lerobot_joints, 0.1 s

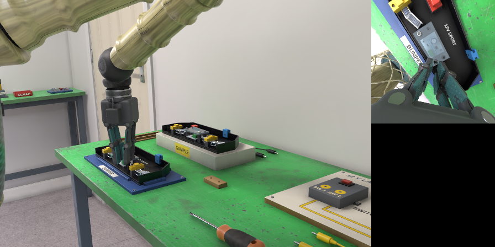R joints 113 24 61 133 93 62 59, 470 18 58, 0 0 -100, 69 -72 0, 14. Torso joints 588. Camera 107 -867 350, 52 83 -22, 84 -54 -4
{"j1.pos": 112.8, "j2.pos": 24.4, "j3.pos": 61.3, "j4.pos": 132.9, "j5.pos": 93.2, "j6.pos": 62.4, "j7.pos": 58.8, "grip.pos": 12, "t1.pos": 588.0}

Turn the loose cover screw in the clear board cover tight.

{"j1.pos": 112.2, "j2.pos": 25.4, "j3.pos": 61.7, "j4.pos": 132.6, "j5.pos": 93.1, "j6.pos": 63.2, "j7.pos": 37.3, "grip.pos": 0, "t1.pos": 588.2}
